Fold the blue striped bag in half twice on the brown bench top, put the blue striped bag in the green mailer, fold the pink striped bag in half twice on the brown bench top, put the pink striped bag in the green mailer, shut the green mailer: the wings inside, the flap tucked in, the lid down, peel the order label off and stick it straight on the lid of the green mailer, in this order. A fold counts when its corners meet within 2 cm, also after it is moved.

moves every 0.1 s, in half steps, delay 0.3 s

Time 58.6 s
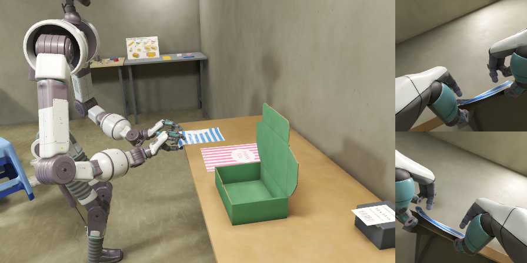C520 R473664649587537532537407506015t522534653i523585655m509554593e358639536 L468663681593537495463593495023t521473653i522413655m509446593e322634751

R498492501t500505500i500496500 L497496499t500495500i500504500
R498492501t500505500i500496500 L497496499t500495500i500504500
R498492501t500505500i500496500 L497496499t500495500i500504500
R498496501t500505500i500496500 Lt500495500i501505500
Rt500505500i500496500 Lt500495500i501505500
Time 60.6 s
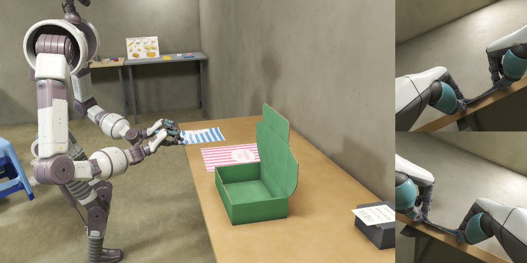C520 R472661649587537532537407506000t521549655i525567656m509554590e357639535 L467662681593537495463593495000t521451654i525433656m509446591e321634751

R513468501497502519500m500500496 L512468502497500519500m500500496
R520454502497502529500m500500496e453508524 L519452503496498528500m500500496e459508463
R527444502497500534500e444514543 L519444505496498532500e451516440
R523448503496498532500m500501498e464514539 L519446505496500532500m500499497e476512462
R521454504498498527500e513506512 L521452504494502528500e524500516
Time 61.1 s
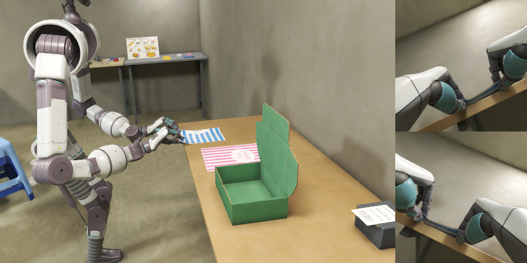C520 R474658649584545531545411507000t521549655i525567656m509554584e352640537 L469658681589545494455589493000t521451654i524432656m509446585e317635748

R526458505498500527500m500501499e566496481 L528458504494500528500e570486564
R533460506496500532500 L535460505496500532500e604474589
R537458506494500537500 L538458504496500536500e621468589
R540458507493498540500 L541458505494500539500
R540462507493498542500 L541462505493502542500t501491497
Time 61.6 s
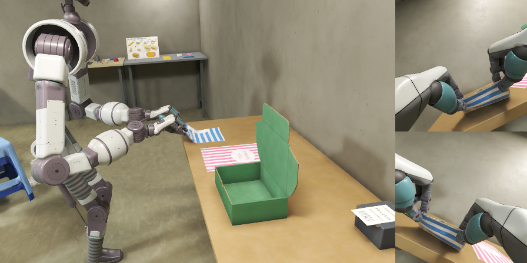C520 R479647650569566529567426509000t521549655i525567656m509555581e359640538 L474646682574566492433573489000t521451654i524432656m509445581e325634753

R542470508495498541500 L544470506493502542500
R547474509495498541500 L548474506493502542500
R549476508495500541500 L551480507493500542500
R551478507495500541500 L552480507494500539500
R549486508494500539500 L551484507494500539500
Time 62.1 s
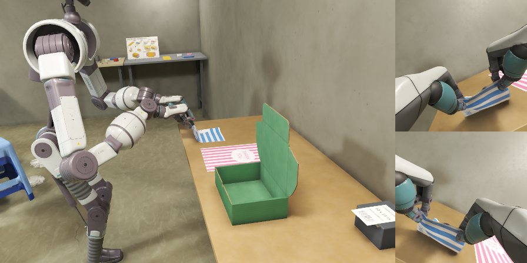C520 R489639651543587526587453513000t521550655i525567656m509555581e389636538 L484638683548587488413547487000t521451654i524432656m509445581e355627766

R549490508494498539500 L551492507494500539500e604474494
R549498508494500539500 L551498507494500539500
R549504508494500539500e586470545 L551504507494500539500
R549512508494500539500 L551512507493502540500
R551514507494500539500 L551518509494500539500
